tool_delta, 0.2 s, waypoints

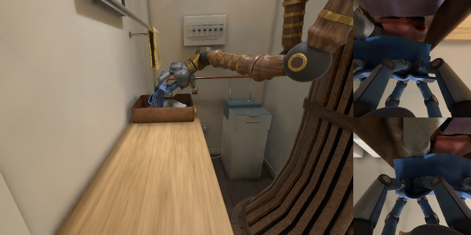R -95 198 1009, -83 56 1, -41 -58 -70, 16, tips 0 -19 176, 17 -1 176, -1 16 176, -17 2 176. L -95 197 867, -83 56 1, 39 59 -71, 13, tips 0 16 177, 15 2 175, -2 -17 176, -15 -3 176. Base. Camera 1202, -1 36 93, 100 3 0

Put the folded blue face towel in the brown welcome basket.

R492508517495495500485t500506497i488502494m501490494r512499494 L492492517501499500487t500492496i489498493m503512493r511503494 B500500500
